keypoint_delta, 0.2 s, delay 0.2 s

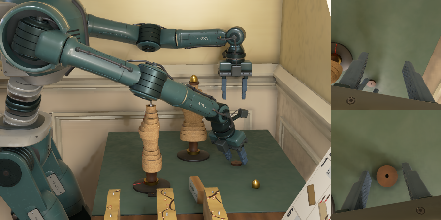R 226 621 1628, 36 85 39, 73 0 -68, 50. L 237 463 1822, 0 100 0, 100 0 1, 55. Base. Camera 644, 0 27 96, 100 0 0

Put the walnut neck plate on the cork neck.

R501505500500500500500500500 L500500500 B500500500
